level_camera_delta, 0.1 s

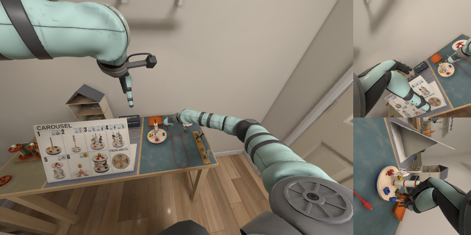R -51 526 576, -12 80 59, -99 -7 -11, 6, tips 12 30 104, 17 48 105, 3 48 106. L -152 191 343, 0 100 0, 40 0 -91, 81, tips 13 10 103, 18 -89 104, 3 -90 105. Base. Camera 653, 1 63 78, 100 -2 0

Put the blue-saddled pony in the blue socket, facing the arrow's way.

R483511497500492500494t500504499i500499500m500498499 L500500500 B500500500
